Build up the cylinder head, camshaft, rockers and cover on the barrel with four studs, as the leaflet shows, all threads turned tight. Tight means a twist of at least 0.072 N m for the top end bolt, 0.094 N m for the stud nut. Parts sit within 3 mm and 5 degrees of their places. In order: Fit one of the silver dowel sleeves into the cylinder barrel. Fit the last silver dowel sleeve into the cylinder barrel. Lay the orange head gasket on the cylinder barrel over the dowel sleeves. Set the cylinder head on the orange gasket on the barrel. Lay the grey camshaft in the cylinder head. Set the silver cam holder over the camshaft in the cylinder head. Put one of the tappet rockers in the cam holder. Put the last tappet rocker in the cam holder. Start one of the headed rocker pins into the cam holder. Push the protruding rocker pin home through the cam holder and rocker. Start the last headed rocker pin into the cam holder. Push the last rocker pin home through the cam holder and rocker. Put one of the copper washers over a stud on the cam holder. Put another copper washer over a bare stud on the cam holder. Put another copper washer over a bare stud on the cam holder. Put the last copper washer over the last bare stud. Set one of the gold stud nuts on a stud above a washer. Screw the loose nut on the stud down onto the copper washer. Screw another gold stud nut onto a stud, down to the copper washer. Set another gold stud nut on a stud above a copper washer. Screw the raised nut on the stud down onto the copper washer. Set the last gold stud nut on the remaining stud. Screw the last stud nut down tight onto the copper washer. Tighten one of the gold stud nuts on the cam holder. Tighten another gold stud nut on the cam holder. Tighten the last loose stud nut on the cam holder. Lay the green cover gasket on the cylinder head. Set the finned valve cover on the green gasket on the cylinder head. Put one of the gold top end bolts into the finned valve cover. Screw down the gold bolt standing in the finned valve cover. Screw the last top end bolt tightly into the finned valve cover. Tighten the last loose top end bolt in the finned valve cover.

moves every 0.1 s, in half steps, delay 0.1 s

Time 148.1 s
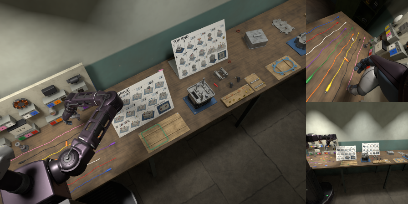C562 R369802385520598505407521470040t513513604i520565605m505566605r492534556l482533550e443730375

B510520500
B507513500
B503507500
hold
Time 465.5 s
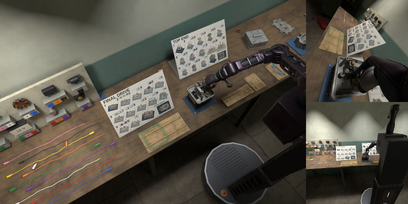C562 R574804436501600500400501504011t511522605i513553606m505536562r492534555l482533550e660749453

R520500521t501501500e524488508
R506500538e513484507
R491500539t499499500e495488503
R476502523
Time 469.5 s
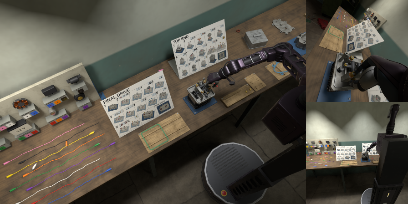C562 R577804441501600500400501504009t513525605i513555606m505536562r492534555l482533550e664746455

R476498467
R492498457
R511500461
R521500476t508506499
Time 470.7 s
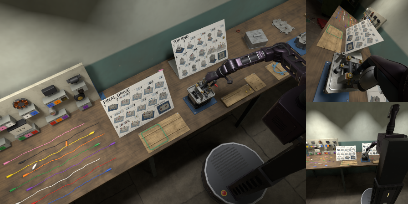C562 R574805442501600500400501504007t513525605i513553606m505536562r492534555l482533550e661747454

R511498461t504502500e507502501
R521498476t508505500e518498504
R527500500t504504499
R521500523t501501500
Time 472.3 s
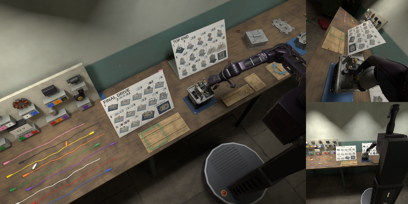C562 R578804437500600500400500504008t513525605i513555606m505536562r492534555l483533550e664748454

R474502524i500494499
R472500494i500498500
R479500468
R492498459
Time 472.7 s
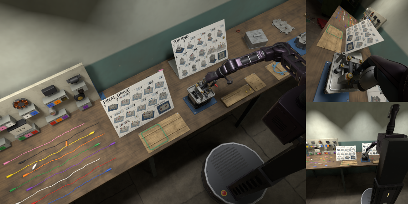C562 R574805442501600500400501504007t513525605i513553605m505536562r492534555l483533550e661746454

R511498461
R520498474t507506499
R527500500t503504499
R521500523t501501500
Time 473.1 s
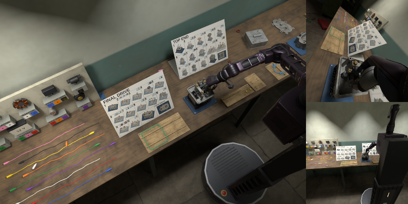C562 R575805435501600500400501504009t512524605i513554606m505536562r492534555l482533550e661748454

R506500538
R489500539t499499500i499498499
R476502523i499494498
R470500495
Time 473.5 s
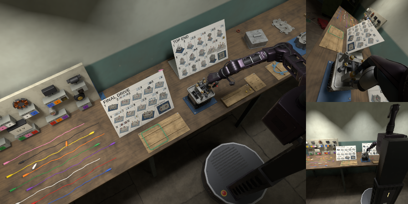C562 R577805441501600500400501504008t513525605i513555606m505536562r492534555l482533550e664746455

R477500469i500499500e477504494
R493500456i500501500e489504497
R510498459t504503500e507504501
R521498476t506507499i500501500e520504503
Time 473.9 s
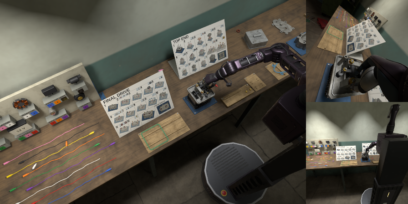C562 R573805438501600500400501504013t508519605i513553605m505536562r492534555l482533550e659747454

R527500500e530496507
R521500523t501501500
R506500538t500499500
R491502539
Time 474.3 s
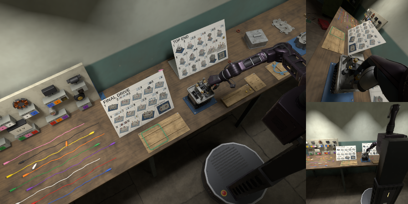C562 R577805437500600500400500504008t514526604i513556605m505536562r492534555l483533550e664746455

R475502522t499499500i500494499
R470500495t499500500
R477500469i499501500
R492494466i500501500
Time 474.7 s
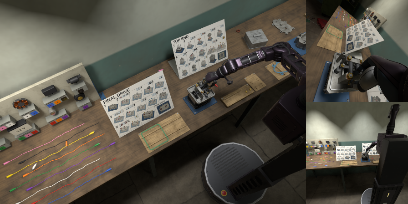C562 R574805441501600500400501504008t513525604i513553605m505536562r492534555l482533550e660746454

R506482481
R512478496t505506500
R510486502t505507499
R505496502t502502500
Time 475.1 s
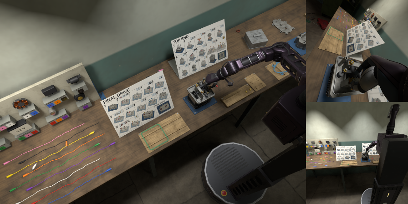C562 R574802438501600500400501504009t512523605i513554605m505536562r492534555l482533550e661745454

Rt499500500
Rt499499500
R501500497
hold
R499488498t500497500i500503500
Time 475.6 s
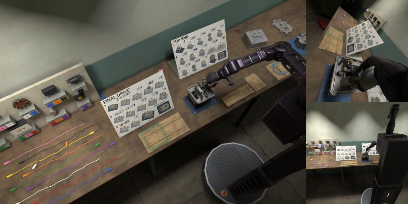C562 R575802439501600500400501504007t513525604i513554605m505536562r492534555l482533550e662745455

R499468498
R498464496
hold
hold
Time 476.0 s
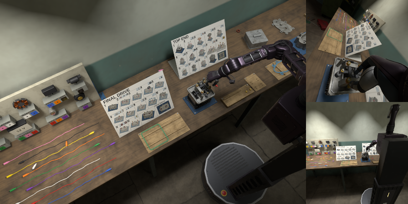C562 R575797439500600500400500504011t513523604i513556605m505536562r492534555l482533550e662742455

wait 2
Rt500497501i499505502
Rt500487502i499515502
Rt499476501i499525500
Rt500472498i500526497
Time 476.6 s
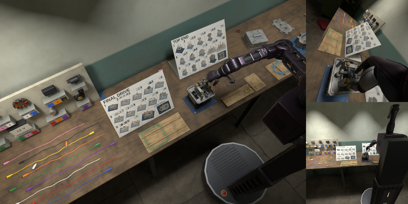C562 R575797439501600500400501504018t513519605i512562607m505536562r492534555l482533550e662742455

R499498498t500479497i500518497
Ri501509498
hold
hold
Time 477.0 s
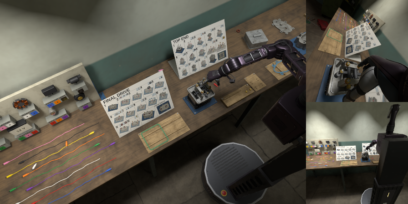C562 R575796439501600500400501504059t512491604i512589604m505536562r492534555l482533550e662742455

R499510498501488502500t500506501i500495502
R499520498501476502500t501510497i500489497
R500524500500472500500t500513493i500489496
R499522498500474500500t500512488i500488488e496496500
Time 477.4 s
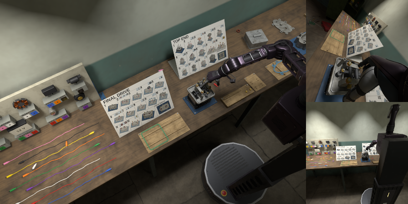C562 R575799439500600500400500495052t513496604i513583605m505536562r492534555l482533550e662742455

R499514498501484502500t500511489i500489489
Rt501512493i501490492
Rt501511497i501490497
Ri501491499
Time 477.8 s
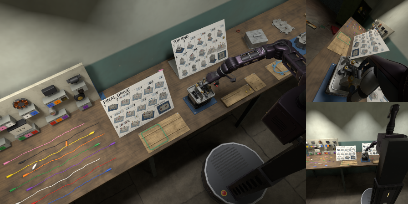C562 R575802439499600500401499483028t513511592i513567593m505536562r492534555l482533550e662742455

Rt500507499i500496499
Rt501514495i502487494m500500498r500500498l500500498
Rt501505500i501495500m500501500r499500500l500499500
Rt500504498i501490497m500500499r500500499l500500499
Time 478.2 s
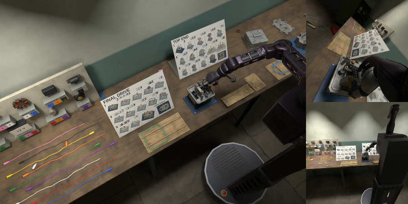C562 R575802439499600500401499483013t514522590i514558590m505536562r492534555l482533550e662742455

Rt502514493i504482491m500500498r500500498l500500498
Rt500498501i500501502m500500501r500500501l500500501
Rt501507498i501496500m500501500r499500500l500500499
Rt499492504i498512506m500500502r500500502l500500501
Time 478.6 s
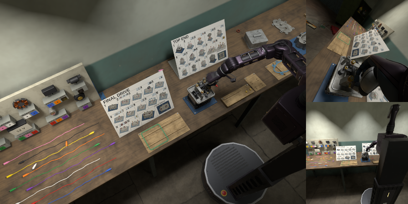C562 R575802439499600500401499483000t515532587i517543586m505536560r492534554l482533549e662742455

Rl500500501
hold
hold
R498504496499488498500
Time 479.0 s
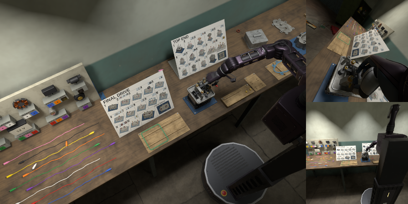C562 R575802439499600500401499483008t514525590i515554592m505536562r492534555l482533550e662742455

R498512496499468498500
R498520496499466498500
R498526496499476498500
R499522498500488500500
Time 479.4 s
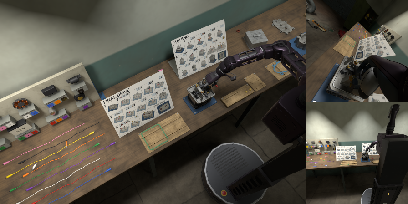C562 R575804439500600500406500467009t514525590i515555592m505536562r492534556l482533550e660743455

hold
hold
R498498496502500499500
hold
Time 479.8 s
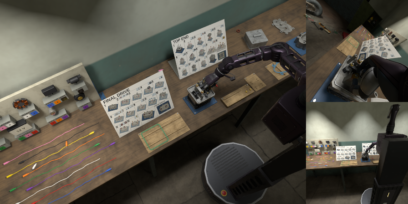C562 R575807439500600499408500462009t514525590i515555592m505536562r492534556l482533550e659745454

hold
Rt500501500i500499500
R501500497t500505500i500495500
hold
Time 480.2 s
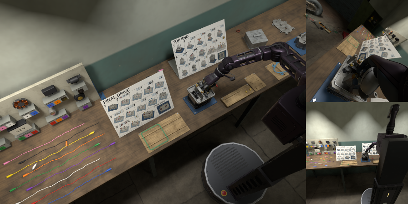C562 R575807439501600500408501462008t514525591i515555592m505536562r492534556l482533550e659745454

Ri500495500
Rt500497500
Rt501504497i501493496m500500499r500500499l500500499
Rt502511493i503487492m500500497r500500497l500500498
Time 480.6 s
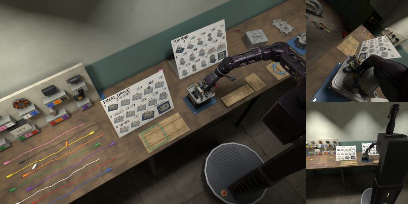C562 R575807439501600500408501462004t514527591i515551592m505536562r492534556l482533550e659745454

Rt503516491i504484489l501500498
Rt502515492m500500497l501500498
R501498497500508500500t502516491i504482489m500500497r500500498l501500498
R501498497500522500500r500500498
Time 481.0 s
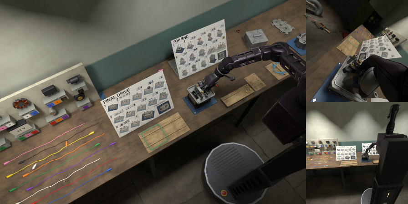C562 R575807439501600500407501462002t515528590i515550592m506536559r492534553l483533548e659745454

R501500497500530500500m500500497r500500498l500500498
R501500497500532500500t503517490r500500498l500500498
R502500499500532500500
R501500497500532500500m500500498r500500498l500500498e504502500
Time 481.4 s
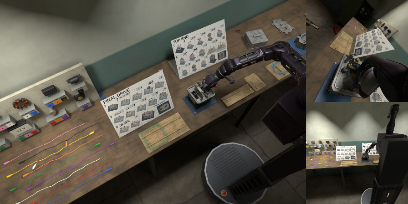C562 R575807439501600500401500483002t514528590i515550592m506536555r492534550l482533546e660744454

R501500497502532499500
R501500497502532499500
R501500497500534500500m500501499r499501499l500501499
R501500497500534500500
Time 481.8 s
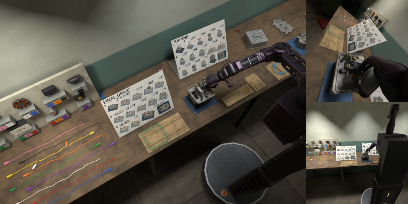C562 R575807439501600500400501507002t514528590i515550592m506536554r492534549l482533544e661746454

R501500497500532500500t503514492i504484490m500501499r500501499
R501500497500532500500t503516491i504483488r500501499l500501499
R501500497500524500500t503517490i504482487
R501500497500512500500r500501499
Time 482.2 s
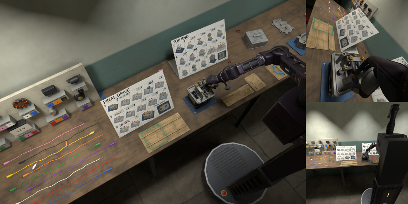C562 R575807439500600500405500530003t513528590i515550592m506538553r492535548l482534543e661751453

Rl500501500
hold
hold
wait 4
R501500497500508500500
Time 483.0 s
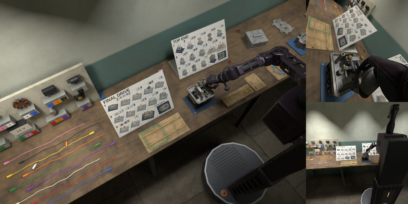C562 R575807439500600500406500533003t514529590i515550592m506538553r492536547l482535543e661752452

R501500497500516500500
R501500497502520499500
R501500497502520499500
R501500497500520500500
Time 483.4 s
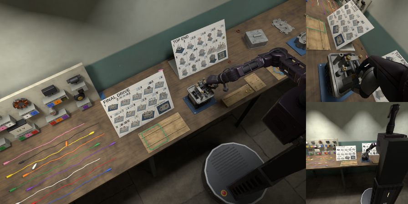C562 R575807439500600500410500543003t513528590i516550592m506538553r492536547l482535543e660753452

R501500497500518500500e492502497
R501500497500494500500
Rt506517490
hold
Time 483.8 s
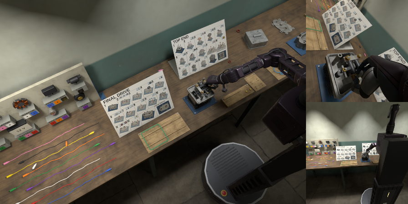C562 R575807439500600500411500546003t512528590i516550593m506538553r492536547l482535543e659753451

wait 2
Rt504512494i502487492
Rt501503499i500497499
Rt500498500i500501500
Rt499496500i499504500
Rt500495500i500505500
R499498498
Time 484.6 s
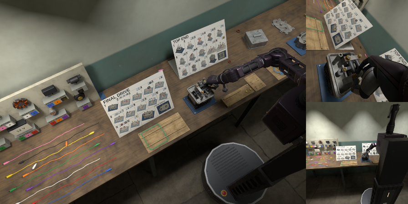C562 R576807439500600500411500546007t512526590i515552593m506538553r492536547l482535543e660753451

Rt501499500i500502500m500500502r500500501l500500501
Rt501500500i499501499m500500505r500499503l500498502
Rt501500500i499500499m500498506l501498505
Rt501500500m500499506r500499505l500499503
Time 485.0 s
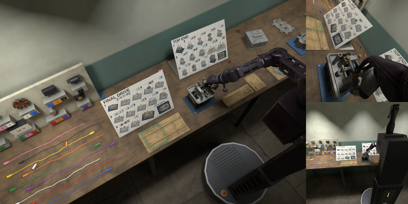C562 R576807439500600500411500546010t513524590i515555592m506537556r492535549l481534544e660753451

R496494497t501500500m500500505l500500502
R493476499502496499500r500500503l501499502
R485464501502486499500l501499503
R467474506500468500500r500500502
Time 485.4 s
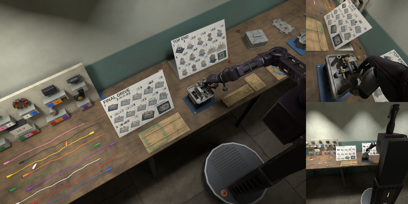C562 R575804439501600501410500543010t514524590i515555592m506537562r492534553l482533548e659752452

R452492511500454500500
R444500513500448500500l500500501
R442500514500446500500r500499501
R442498514500446500500
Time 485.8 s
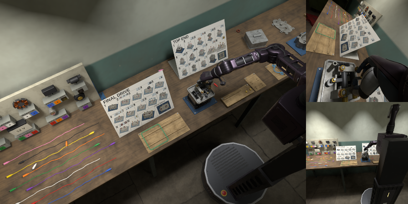C562 R564802442501600500401501510010t514524590i515555592m506537562r492534555l482533550e653746452

R450498512501454502500
R473498505501474502500
hold
R501498497
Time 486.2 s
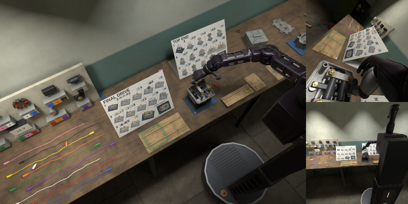C562 R556802444501600500401501484010t514524590i515555592m506537562r492533555l482533550e644744449

hold
hold
R501504497500520500500
R501510497498540501500
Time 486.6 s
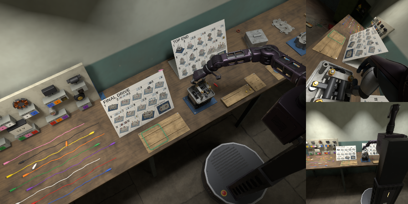C562 R556802445500600500401501486010t514524590i515555592m506537562r492533555l482533550e643744449

R503510496499546503500
R501510497501544502500
R501518497500532500500
R499522494500518500500
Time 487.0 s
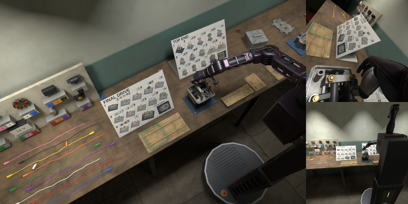C562 R556805445499600500402499518010t514524590i515555592m506537562r492533555l482533550e645745449

R500514496500508500500
R499504498
hold
hold
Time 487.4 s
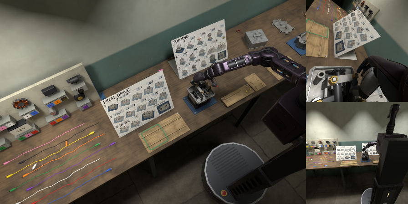C562 R556807444500600500403500523010t514524590i515555592m506537562r492533555l482533550e644748448

hold
Rt500505500i500495500
hold
R501500497i501495500
Rt501500500i501495500
Rt501500499i501497498
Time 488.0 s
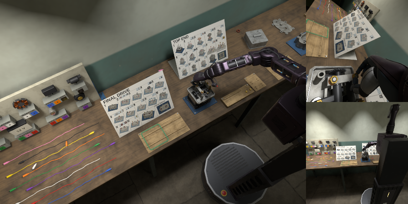C562 R556807444499600500403500523004t514528591i515551592m506537562r492533555l482533550e644748448

Rt501507496i502490494m500500498r500500498l500500498
Rt502514492i503485490m500500497
Rt502515491i503484489r500500497l501500498
R500498496500508500500t502517491i503483489m500500497l501500498
R501498497500522500500r500500498
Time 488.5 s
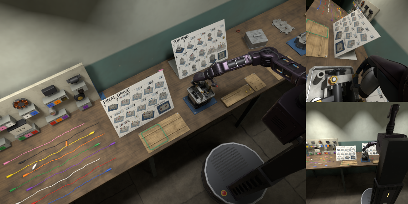C562 R556807445500600500403500523003t515528590i515550591m506537559r492533553l482533548e644748448

R501498497500530500500m500500497r500500498l500500498
R501500497500532500500r500500498l500500498
R501500497500532500500e490504494
R501500497500532500500i503482488m500500498r500500498l500500498
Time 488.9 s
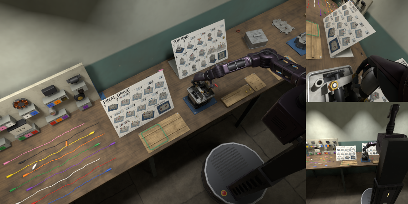C562 R556807444500600500409500542003t514529590i516550592m506537556r492533551l483533546e643750447

R500500496502532499500
R502500495500532500500
R502500495500532500500m500501498r500501499l500501499
R500500496500532500500
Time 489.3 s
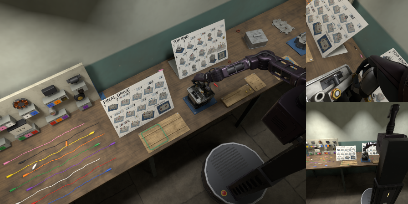C562 R557807444499600500422500562002t514529590i516550592m506537554r492533549l482533544e641751445

R501500497500528500500
R501500497500520500500r499501499l500501499
R501500497499514498500
R501500497499510498500
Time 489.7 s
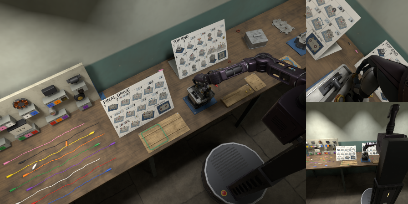C562 R557807444499600500436500577003t513529590i516550592m506538553r492534548l482534543e638753443

R501500497500510500500e492492497
R501498497500500500500t505517490r500501499l500501500e500500500
hold
hold
